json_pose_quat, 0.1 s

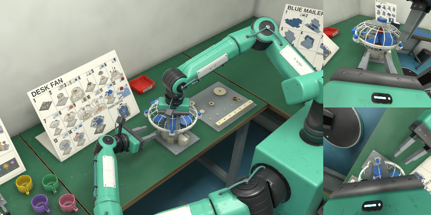R 511 126 159, 0 0 -100, 72 69 0, 22. L 587 182 103, -2 -96 -27, -100 2 0, 44. Base. Camera -219 899 1168, 54 -53 -65, -69 -72 1
{"right": {"position": [0.511, 0.126, 0.159], "rotation": [0.000, 0.392, 0.920, 0.002], "gripper": 0.022}, "left": {"position": [0.587, 0.182, 0.103], "rotation": [0.431, 0.560, -0.568, 0.423], "gripper": 0.044}, "base": [0.000, 0.000, 0.000]}

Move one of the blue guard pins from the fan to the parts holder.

{"left": {"position": [0.588, 0.176, 0.104], "rotation": [0.432, 0.555, -0.571, 0.424]}}
